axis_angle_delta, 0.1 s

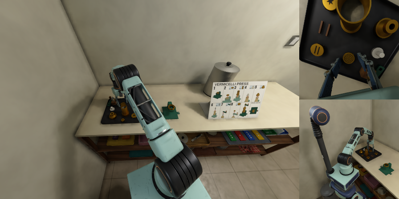R 671 100 830, 1 0 -100, -31 95 0, 64. Base. Head -22 45. Camera -4 104 1498, 66 -27 -71, -38 -93 0

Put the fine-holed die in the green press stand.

position: 0.0 0.0 0.0; rotation: 0.00 0.00 1.00 0.5; gripper: 3.2
